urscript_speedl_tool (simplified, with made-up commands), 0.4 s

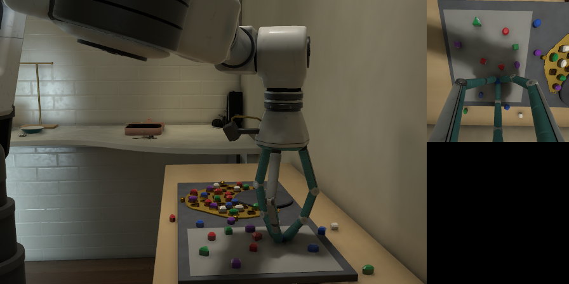R 109 275 695, 0 100 0, 41 0 91, 9, tips 0 -11 200, 9 5 200, -10 6 200. Base. Camera 301, 0 17 98, 100 0 0

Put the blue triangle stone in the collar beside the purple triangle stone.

speedl(in_tool([0.000, 0.000, -0.019, 0.00, 0.00, 0.00]), a=5)
rq_move(255)
set_thumb([0.000, 0.000, 0.000])
set_index([-0.003, -0.001, -0.001])
set_middle([0.003, -0.003, -0.001])
set_base([0.000, 0.000, 0.000])
